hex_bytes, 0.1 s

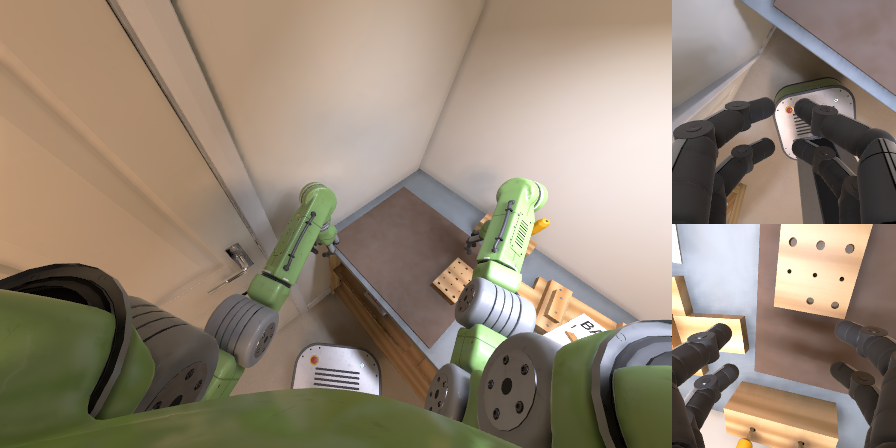R 487 657 315, 17 97 -15, -72 23 66, 78, tips 18 -47 146, 18 47 147, -18 47 147, -18 -47 146. L -47 674 348, -1 100 0, 94 1 -34, 14, tips 18 15 147, 18 -15 147, -18 -15 147, -18 15 147. Base. Camera 793, 0 83 55, 100 0 0

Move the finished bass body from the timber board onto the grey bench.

8538C977B7D97F080261E800800800800800800800800800800800800800800800800800800E34800800800800800800800800800800800800800800800
